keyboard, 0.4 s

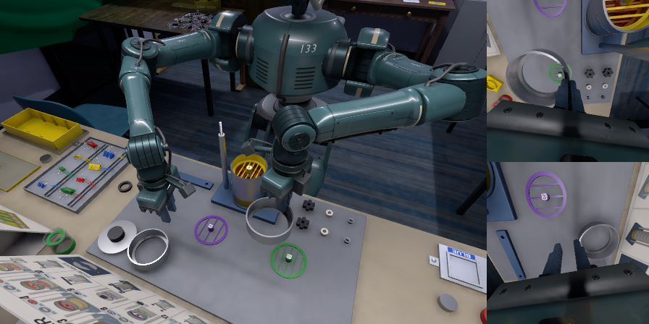R -198 570 401, 0 100 0, -24 0 -97, 23. L 78 492 365, 0 100 0, 66 0 75, 3. Base. Camera 672, -1 70 71, 100 2 0

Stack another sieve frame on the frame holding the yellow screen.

R> a41 f26 s10 q6 L> a34 r31 w81 x3
